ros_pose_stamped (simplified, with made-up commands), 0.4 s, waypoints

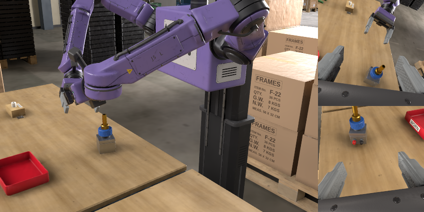R 465 -91 87, 14 86 -48, 99 -8 15, 94. L 529 133 216, -10 -90 -42, -98 2 20, 94. Base. Camera 823 985 520, -49 -79 -36, -85 53 0
right_pose: {position: {x: 0.4654, y: -0.0910, z: 0.0874}, orientation: {x: -0.608, y: -0.609, z: -0.415, w: 0.295}}
right_gripper: {position: 0.0940}
left_pose: {position: {x: 0.5290, y: 0.1331, z: 0.2163}, orientation: {x: 0.625, y: -0.564, z: 0.313, w: 0.439}}
left_gripper: {position: 0.0940}
base: {forward: 0.0000, left: 0.0000, turn_left: 0.000}

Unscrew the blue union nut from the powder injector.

right_pose: {position: {x: 0.4382, y: 0.0082, z: 0.0766}, orientation: {x: -0.614, y: -0.502, z: -0.473, w: 0.384}}
left_pose: {position: {x: 0.5289, y: 0.1331, z: 0.2162}, orientation: {x: 0.625, y: -0.564, z: 0.313, w: 0.439}}
base: {forward: -0.0001, left: 0.0000, turn_left: 0.000}
